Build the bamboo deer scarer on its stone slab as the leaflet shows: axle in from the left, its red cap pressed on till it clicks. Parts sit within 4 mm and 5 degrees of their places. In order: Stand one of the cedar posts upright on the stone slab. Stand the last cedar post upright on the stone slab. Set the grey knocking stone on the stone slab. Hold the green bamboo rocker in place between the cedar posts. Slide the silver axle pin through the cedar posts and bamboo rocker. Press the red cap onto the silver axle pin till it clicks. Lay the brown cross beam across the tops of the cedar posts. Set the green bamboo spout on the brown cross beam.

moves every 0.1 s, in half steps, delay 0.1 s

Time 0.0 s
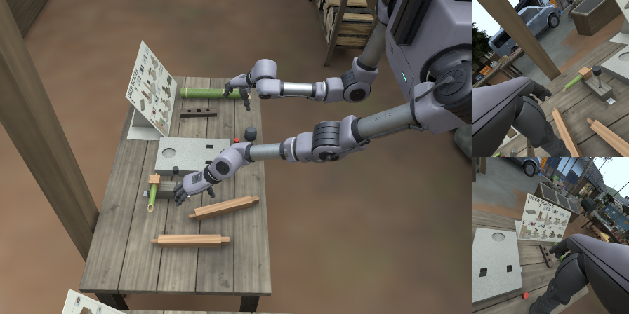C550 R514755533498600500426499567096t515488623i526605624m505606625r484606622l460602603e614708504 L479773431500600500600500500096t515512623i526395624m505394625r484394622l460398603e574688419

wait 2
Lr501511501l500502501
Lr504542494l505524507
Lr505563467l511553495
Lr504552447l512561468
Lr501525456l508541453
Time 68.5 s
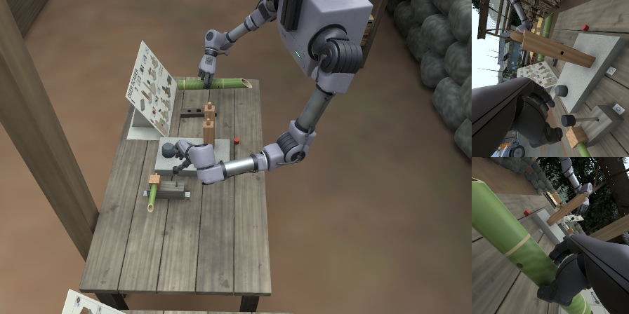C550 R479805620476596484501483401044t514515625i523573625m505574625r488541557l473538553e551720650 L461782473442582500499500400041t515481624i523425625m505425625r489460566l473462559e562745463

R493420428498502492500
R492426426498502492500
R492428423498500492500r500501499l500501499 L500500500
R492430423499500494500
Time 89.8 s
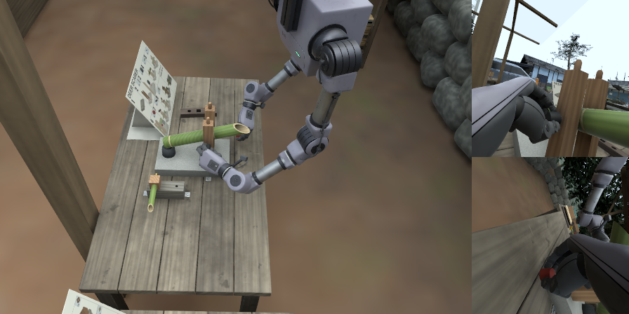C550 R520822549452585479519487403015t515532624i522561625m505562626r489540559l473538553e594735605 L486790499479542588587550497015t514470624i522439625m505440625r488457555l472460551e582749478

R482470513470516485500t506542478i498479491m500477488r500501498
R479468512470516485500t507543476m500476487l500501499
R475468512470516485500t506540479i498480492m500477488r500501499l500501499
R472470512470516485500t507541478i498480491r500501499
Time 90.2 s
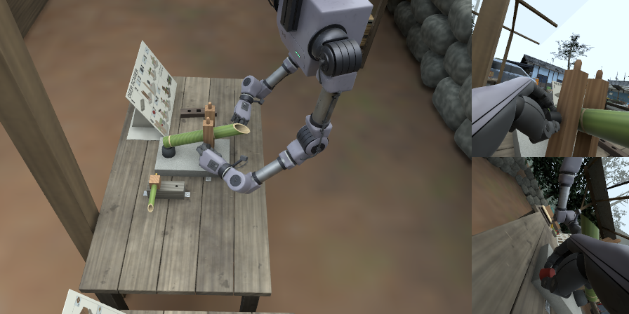C550 R517815551459584465504463407014t515532624i522561625m505562626r488542556l472540552e592735609 L486790499479542588587550497015t514470624i522439625m505440625r488457555l472460551e582749478

R470470513470516485500t506540479
R468470512470516485500t505533485i499484493m500481490r500501499
R467470510470516485500t505531486i499485494m500481491
R466470509469516486500
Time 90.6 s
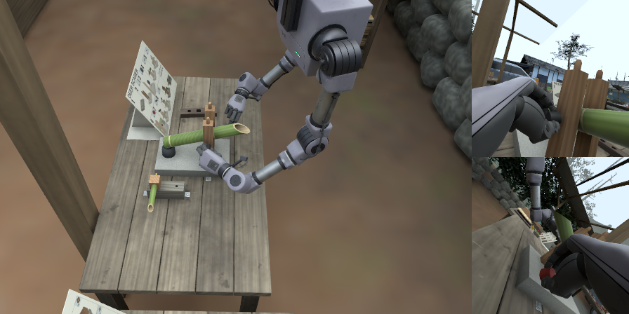C550 R510808553464579451488444418015t515532624i522561625m505562626r488543555l472540551e588736612 L486790499479542588587550497015t514470624i522439625m505440625r488457555l472460551e582749478

R467474510471516487500t505535483i499482493m500480490r500500501
R464474510470518485500t505535484i499483493
R465474507470516485500t504531486i499484494m500482491
R465476504470516485500
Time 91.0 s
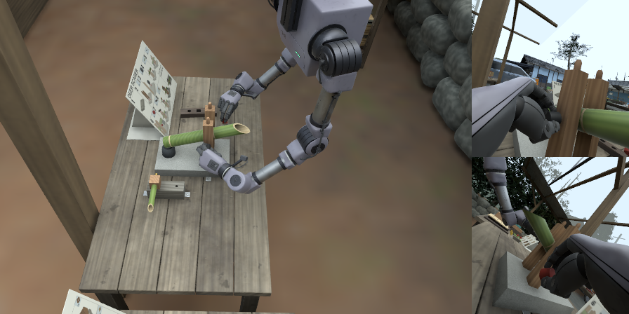C550 R503801554465570438471429436015t515532624i522562625m505562626r488543556l472540551e585738611 L486790499479542588587550497015t514470624i522439625m505440625r488457555l472460551e582749478

R466478501470516485500
R469480499470516485500
R471482498470516485500
R474482495470516485500
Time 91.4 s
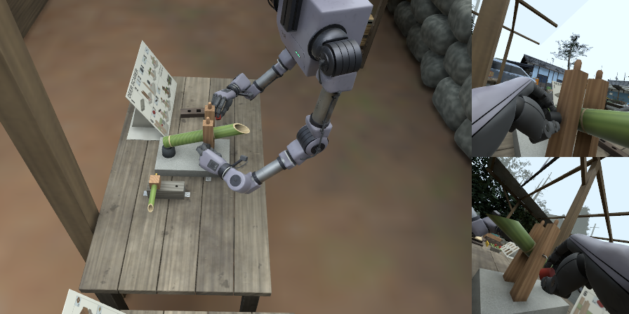C550 R495796554465559427456421457015t515532624i522562625m505562626r488543556l472540551e582740609 L486790499479542588587550497015t514470624i522439625m505440625r488457555l472460551e582749478

R476484491471516487500
R479488487470516485500
R485490486472516484500
R487492486474514487500
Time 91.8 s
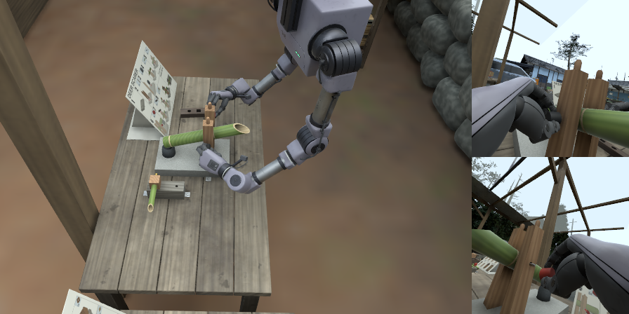C550 R490792552462545419443420482015t515532624i522562625m505562626r488543556l472540551e580742602 L486790499479542588587550497015t514470624i522439625m505440625r488457555l472460551e582749478

R490494487481512491500
R493496492487508494500
R498498497
R500500500499500498500
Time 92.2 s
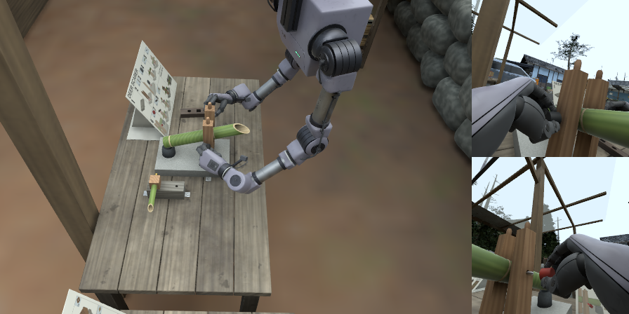C550 R487790549458535416436423500015t515532624i522562625m505562626r488543556l472540551e581743596 L486790499479542588587550497015t514470624i522439625m505440625r488457555l472460551e582749478

hold
hold
hold
R502500496498502501500
R504502491496502500500
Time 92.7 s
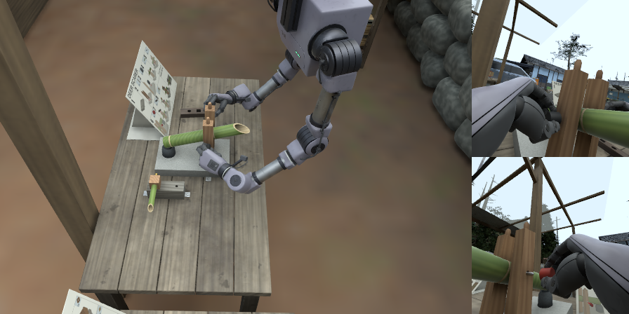C550 R487790549458535416435424500015t515532624i522562625m505562626r488543556l472540551e581743596 L486790499479542588587550497015t514470624i522439625m505440625r488457555l472460551e582749478

R505502485491502501500
R506502483491502501500
R503502482493500500500
R502500483
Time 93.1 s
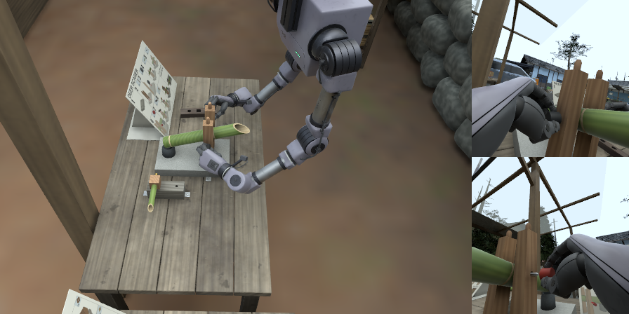C550 R488790547457531415436423505015t515532624i522562625m505562626r488543556l472540551e581744592 L486790499479542588587550497015t514470624i522439625m505440625r488457555l472460551e582749478

R500500484
R501500486
R499500487 L501502502
R499500487 L500502504
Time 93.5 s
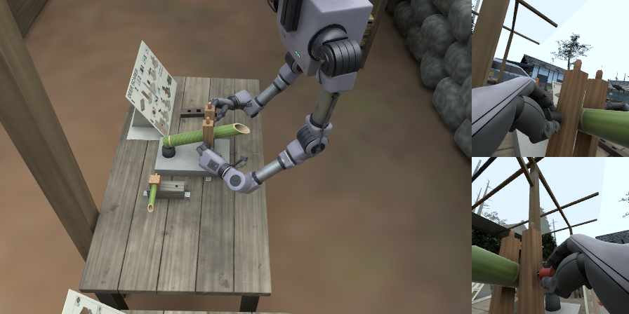C550 R489790542457529415436424506015t515532624i522562625m505562626r488543556l472540551e581744590 L486790499479542588587550497015t514470624i522439625m505440625r488457555l472460551e582749478

R499500487 L501502509
R500500488 L500504512t507458478
R499500487500500500500t505535484i499482493m500480490 L502504515
R500500484t507539481i498480492m500478489 L501504518
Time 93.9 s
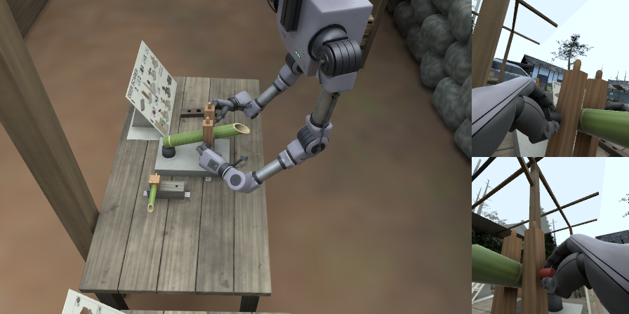C550 R489790540457529415436424507015t514532624i522561625m505562626r488543556l472540551e581744588 L486789499478543588587550497015t514470624i522440625m505440625r488457555l472460551e583749479

R499500482t508542477i498478491m500476487 L502504520t507458478i498522490m500520489
Rt507543476i498479491 L502504520
R498502485
hold
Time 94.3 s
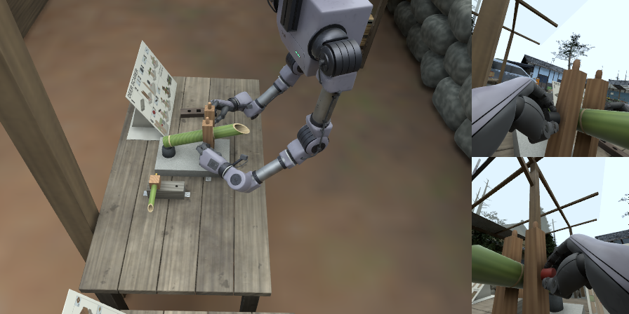C550 R489790540456529415435424507014t512532624i522561625m505562626r488543556l472540551e581744587 L486789500478543588587550497015t512470623i522440625m505439624r488457555l472460551e583749479

hold
hold
R498502489 L502506515
R499502494 L503506512
